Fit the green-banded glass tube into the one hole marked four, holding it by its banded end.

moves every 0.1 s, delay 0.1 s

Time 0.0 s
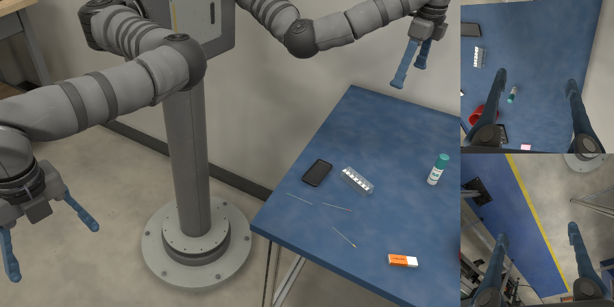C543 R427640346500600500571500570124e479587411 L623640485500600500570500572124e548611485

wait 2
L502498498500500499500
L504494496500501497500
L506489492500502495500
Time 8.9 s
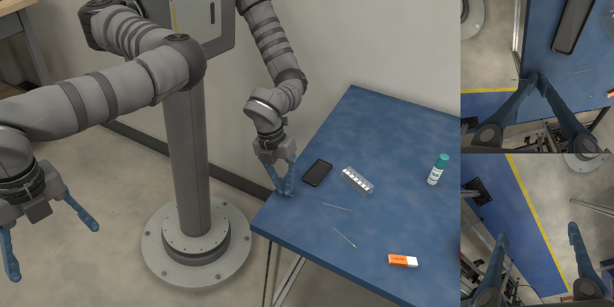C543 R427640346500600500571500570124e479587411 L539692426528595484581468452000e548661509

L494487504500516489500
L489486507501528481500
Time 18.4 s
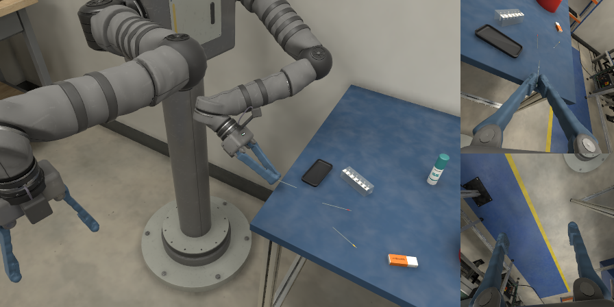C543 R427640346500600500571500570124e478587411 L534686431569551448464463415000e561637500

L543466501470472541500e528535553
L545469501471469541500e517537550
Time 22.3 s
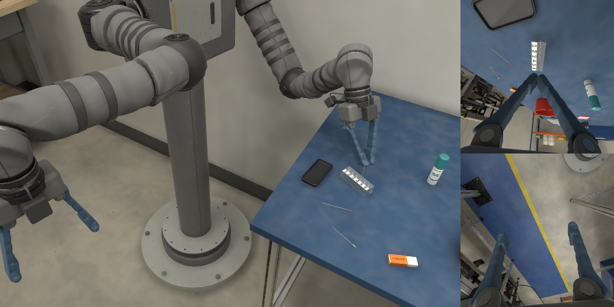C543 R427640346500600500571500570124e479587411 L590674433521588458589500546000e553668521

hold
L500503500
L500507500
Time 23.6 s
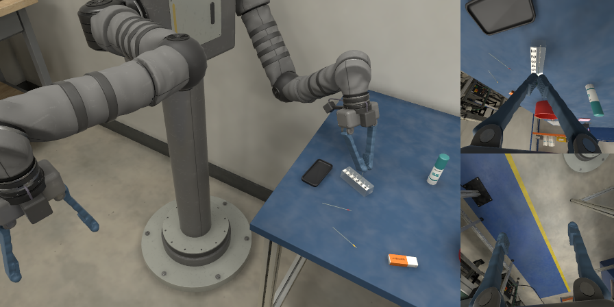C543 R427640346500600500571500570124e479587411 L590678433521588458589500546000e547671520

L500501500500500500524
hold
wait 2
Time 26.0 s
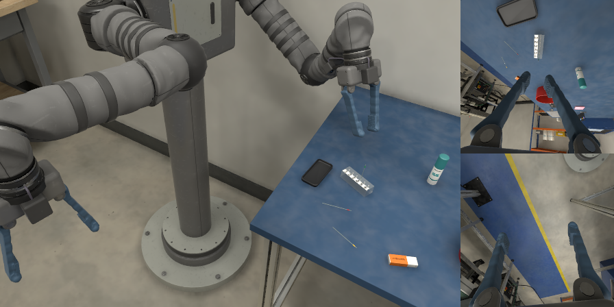C543 R427640346500600500571500570124e479587411 L586652439522588458589500546030e568656522

hold
hold
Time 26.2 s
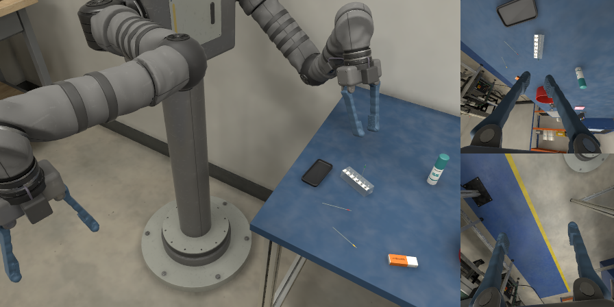C543 R427640346500600500571500570124e479587411 L586652439522588458589500546030e568656522

hold
hold
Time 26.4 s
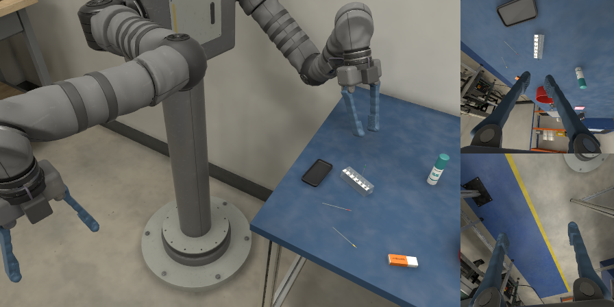C543 R427640346500600500571500570124e479587411 L586652439522588458589500546030e568656522

done
